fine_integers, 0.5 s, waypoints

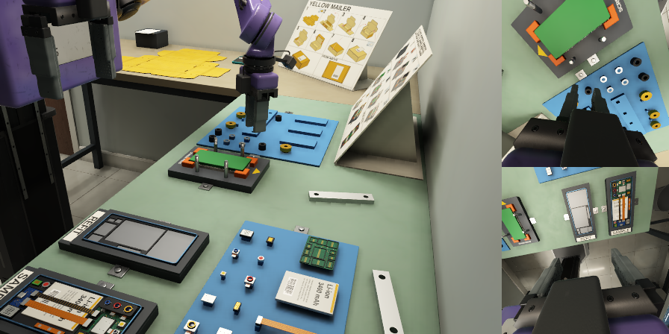R 381 -272 259, 0 0 -100, 0 -100 0, 94. L 499 124 74, 0 -1 -100, -72 69 0, 28. Base. Camera 767 -700 411, -28 84 -46, 94 34 4
38059,-27178,25925,-31408,21,2,9400,49865,12434,7370,12281,-28858,63,2792,0,0,0

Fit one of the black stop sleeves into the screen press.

38050,-27220,25938,-31412,20,-3,9400,51119,15905,4591,15801,-27153,-49,2792,-16,0,-4
